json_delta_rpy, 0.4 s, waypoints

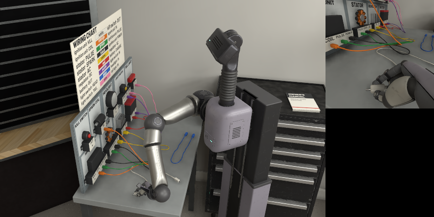R 460 -45 38, 60 -41 -69, -57 -82 -1, 0, tips 4 36 101, 15 52 107, 5 38 52, -8 37 47. Base. Camera 808 1054 1122, -35 -80 -49, -91 40 -1

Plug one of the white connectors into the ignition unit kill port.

{"arm": {"position": {"x": -2.4, "y": 2.4, "z": -21.7}, "rotation": {"roll": -0.8, "pitch": 0.2, "yaw": 0.7}, "thumb": {"thumb_x": 9.4, "thumb_y": 12.3, "thumb_z": -4.3}, "index": {"index_x": 0.4, "index_y": -15.8, "index_z": -5.3}, "middle": {"middle_x": 0.0, "middle_y": -0.1, "middle_z": 0.0}, "ring": {"ring_x": 0.0, "ring_y": -0.5, "ring_z": 0.3}}}
